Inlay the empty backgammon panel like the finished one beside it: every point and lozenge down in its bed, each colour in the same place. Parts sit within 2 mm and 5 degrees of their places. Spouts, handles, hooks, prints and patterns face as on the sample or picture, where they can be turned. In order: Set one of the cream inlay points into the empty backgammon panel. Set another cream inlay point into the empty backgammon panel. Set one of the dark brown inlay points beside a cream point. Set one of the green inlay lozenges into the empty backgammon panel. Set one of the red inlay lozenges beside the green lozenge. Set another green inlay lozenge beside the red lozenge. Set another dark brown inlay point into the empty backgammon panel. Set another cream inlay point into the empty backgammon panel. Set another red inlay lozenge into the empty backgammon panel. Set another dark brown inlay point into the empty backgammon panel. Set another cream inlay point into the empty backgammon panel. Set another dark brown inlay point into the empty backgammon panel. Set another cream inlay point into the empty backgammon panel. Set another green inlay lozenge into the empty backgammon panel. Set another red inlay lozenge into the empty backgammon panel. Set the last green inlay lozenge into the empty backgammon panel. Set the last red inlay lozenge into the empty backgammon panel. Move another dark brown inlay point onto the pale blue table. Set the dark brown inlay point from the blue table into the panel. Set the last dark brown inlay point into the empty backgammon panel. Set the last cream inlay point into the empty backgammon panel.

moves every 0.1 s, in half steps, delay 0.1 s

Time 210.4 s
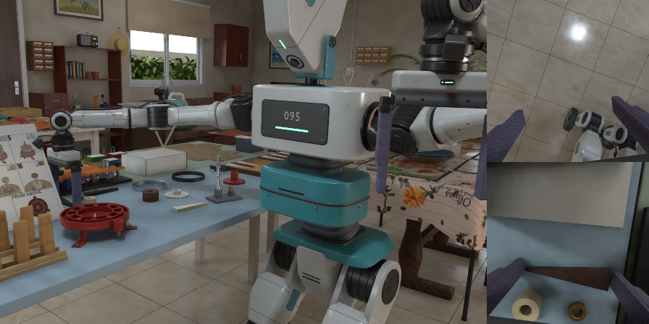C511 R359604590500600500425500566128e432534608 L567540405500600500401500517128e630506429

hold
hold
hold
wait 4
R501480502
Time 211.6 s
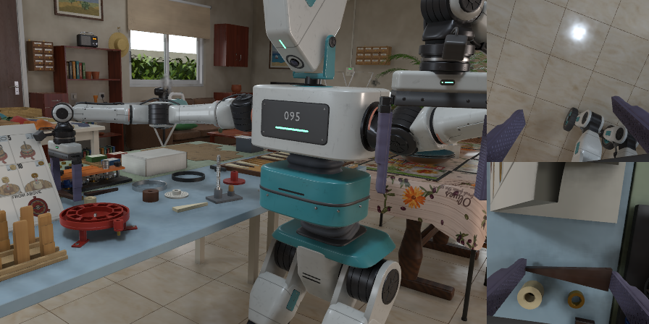C511 R361595593499600500425500566121e434531613 L567540405500600500401500517128e630506429

R534462564
R533480566
R530490556
R517490534
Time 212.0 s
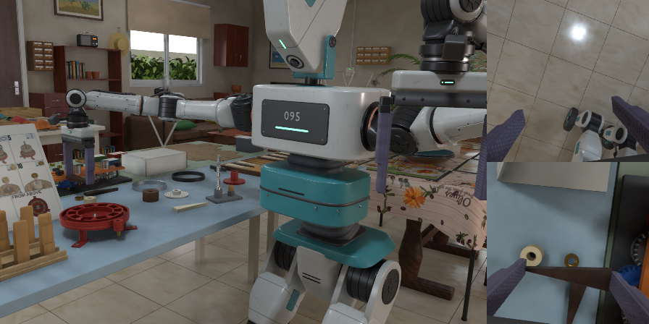C511 R368587606499600500425500566121e442527624 L567540405500600500401500517128e630506429

R505486512
R500490500
hold
hold
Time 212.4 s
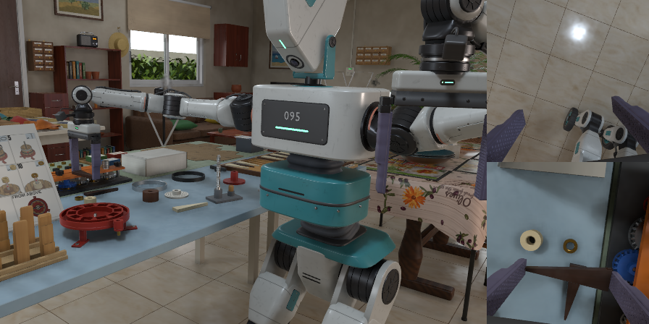C511 R369585609500600500425500566121e442526625 L567540405500600500401500517128e630506429

R500500500 B499500499
B493500494
B482500485
B470501474
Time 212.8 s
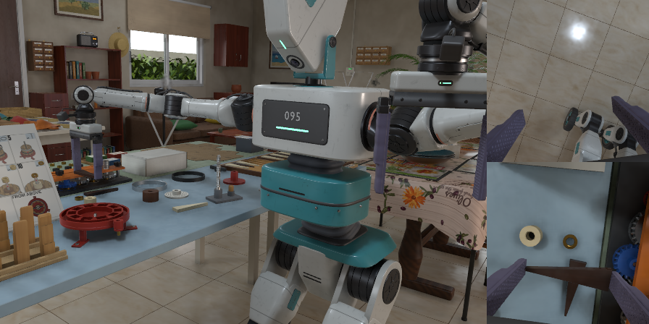C511 R371585613500600500426500567121e444526626 L566540406500600500402500518128e630506429

R503498505 L501498504 B458501463
B449502455
L499498502 B443503450
R501498502 B439503447
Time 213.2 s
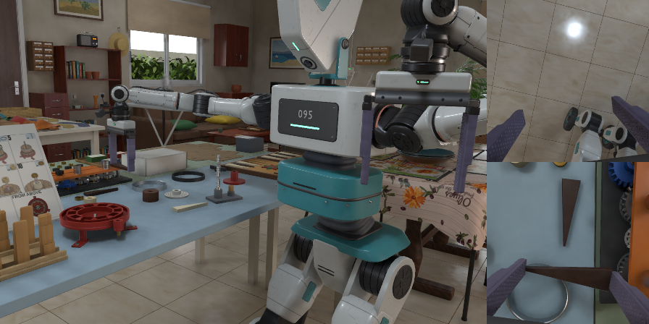C511 R400585653500600500436500577121e475526657 L564540421500600500405500532128e630506435

B437503446
B439503447
B444503450
B451502456
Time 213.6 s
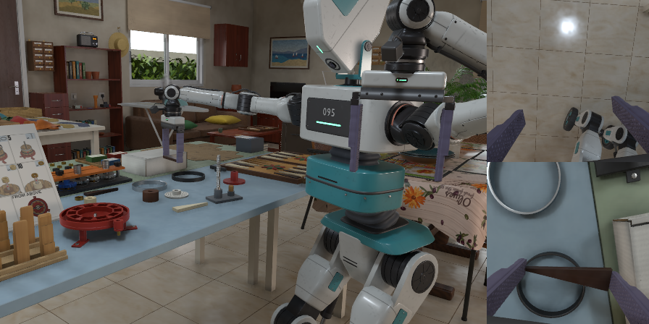C511 R440585695499600499449500586121e515526686 L565540439500600500412500547128e632506442

B460502464
R499502498 B470501474
L499502498 B482500484
R497500497 L501502498
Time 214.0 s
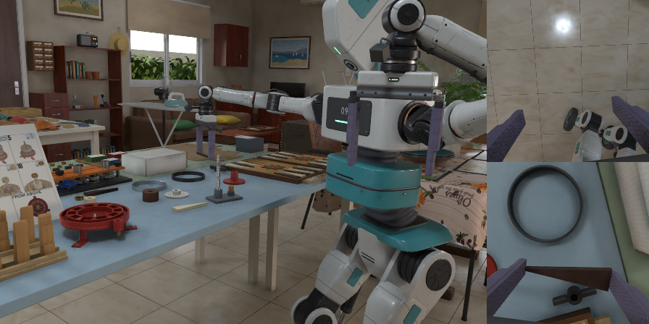C511 R463585713499600499457500590121e535526698 L566540448500600500416500554128e633506445

hold
L499502498
R500500500
R500500500500500500500
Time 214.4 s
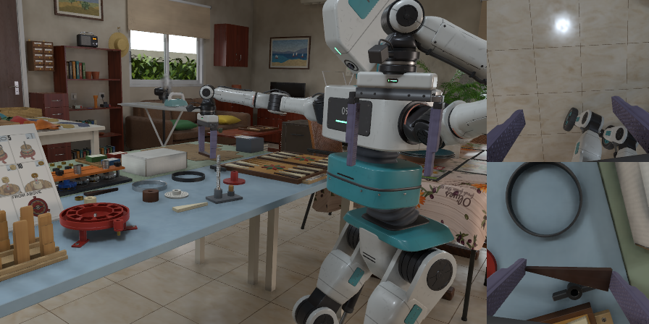C511 R463585713500600500457500590121e537526699 L566540448500600500416500554128e633506445

hold
R500500500
hold
hold
